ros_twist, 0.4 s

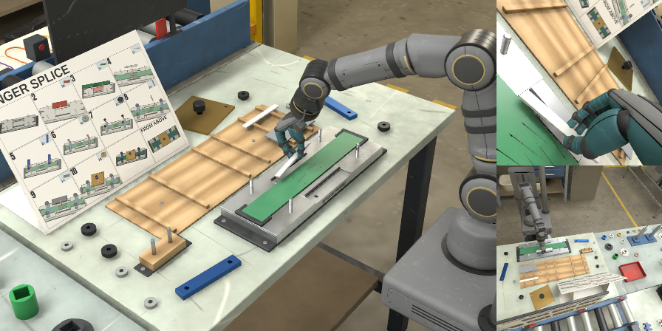R 481 61 58, -23 -11 -97, 97 -1 -23, 9, tips 12 27 104, 20 49 106, 5 50 105. Base. Camera -285 1113 953, 53 -62 -58, -77 -64 -2

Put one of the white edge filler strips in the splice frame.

twist: {linear: {x: 0.000, y: 0.001, z: -0.004}, angular: {x: -0.01, y: -0.02, z: -0.02}}
gripper: {position: 0.000}
thumb: {thumb_x: 0.000, thumb_y: 0.000, thumb_z: 0.000}
index: {index_x: 0.000, index_y: 0.000, index_z: 0.000}
middle: {middle_x: 0.000, middle_y: 0.000, middle_z: 0.000}
cmd_vel: {linear: {x: 0.000, y: 0.000}, angular: {z: 0.000}}
